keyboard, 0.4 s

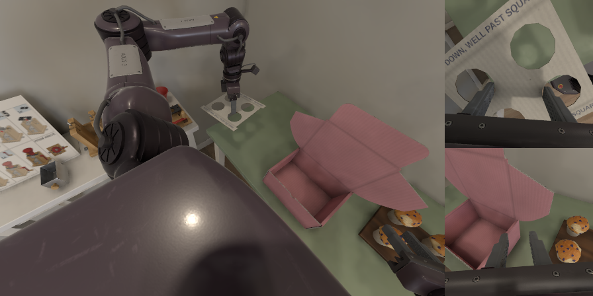R 420 409 14, 30 54 79, 94 -1 -34, 32. L 45 458 517, 6 100 -6, 6 -7 -100, 75. Base. Head 54 58. Camera 645, 0 85 53, 100 0 0

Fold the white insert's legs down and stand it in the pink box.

R> a47 r38 s6 k2 q4 j27 x6 L> d41 r38 s78 k4 l3 x9
